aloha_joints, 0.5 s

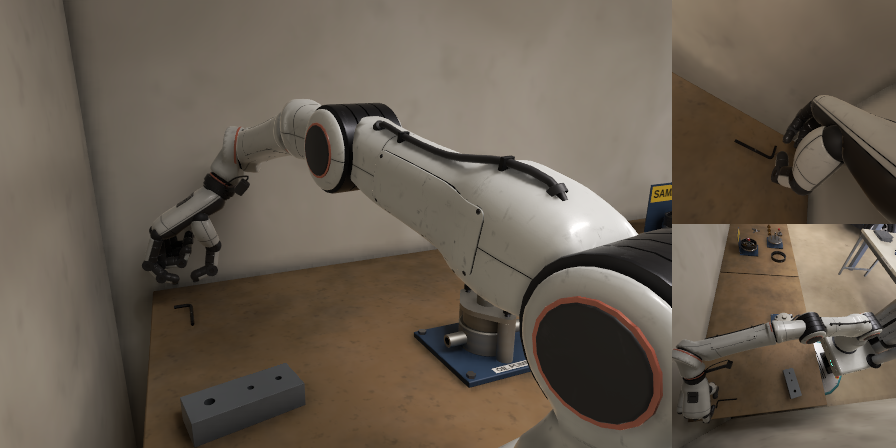R joints -2 69 31 13 86 -110, 828 157 53, 1 1 -100, 23 97 1, 7, tips 24 46 155, 25 88 156, 9 62 105, -14 57 94, -30 55 84. Torso joints 518. Base. Camera -77 291 399, 85 -45 -26, -47 -88 -3
[-0.027, 1.204, 0.543, 0.222, 1.509, -1.916, 0.05, 0.024, 0.046, 0.155, 0.025, 0.088, 0.156, 0.009, 0.062, 0.105, -0.014, 0.057, 0.094, -0.030, 0.055, 0.084, 0.518, 0.000, 0.000, 0.000]

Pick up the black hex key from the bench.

[-0.028, 1.202, 0.619, 0.248, 1.479, -1.997, 0.05, 0.025, 0.046, 0.155, 0.025, 0.087, 0.157, 0.009, 0.061, 0.105, -0.014, 0.057, 0.094, -0.030, 0.055, 0.084, 0.518, 0.000, 0.000, 0.000]
